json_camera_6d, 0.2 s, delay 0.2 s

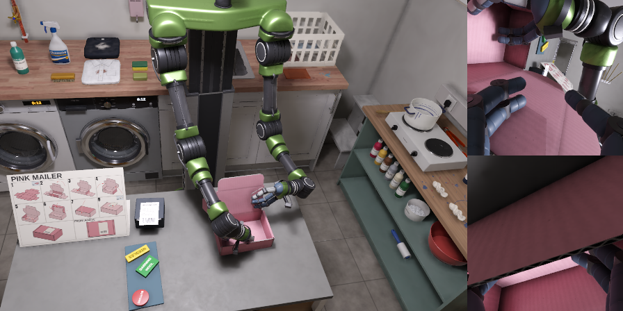R 14 352 1544, -10 38 92, -98 -17 -3, 61, tips 0 -40 145, 12 39 146, -12 38 146. L 92 187 1503, -92 37 -8, -13 -52 -85, 45, tips 0 32 146, 12 -30 147, -12 -29 147. Base. Camera 1354, 9 -71 -70
{"right": {"position": [0.014, 0.352, 1.544], "rotation": [-0.147, 0.910, -0.387, -0.984, -0.173, -0.032], "gripper": 0.061, "thumb": [0.000, -0.040, 0.145], "index": [0.012, 0.039, 0.146], "middle": [-0.012, 0.038, 0.146]}, "left": {"position": [0.092, 0.187, 1.503], "rotation": [0.358, 0.770, -0.528, -0.134, -0.517, -0.845], "gripper": 0.045, "thumb": [0.000, 0.032, 0.146], "index": [0.012, -0.030, 0.147], "middle": [-0.012, -0.029, 0.147]}, "base": [0.000, 0.000, 0.000]}

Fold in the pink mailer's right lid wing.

{"right": {"position": [0.011, 0.359, 1.554], "rotation": [-0.137, 0.914, -0.382, -0.987, -0.160, -0.031], "gripper": 0.057, "thumb": [0.000, -0.039, 0.146], "index": [0.012, 0.032, 0.148], "middle": [-0.012, 0.038, 0.147]}, "left": {"position": [0.124, 0.200, 1.492], "rotation": [0.357, 0.770, -0.528, -0.125, -0.521, -0.844], "gripper": 0.045, "thumb": [0.000, 0.032, 0.146], "index": [0.012, -0.031, 0.147], "middle": [-0.012, -0.030, 0.147]}, "base": [0.000, 0.000, 0.000]}
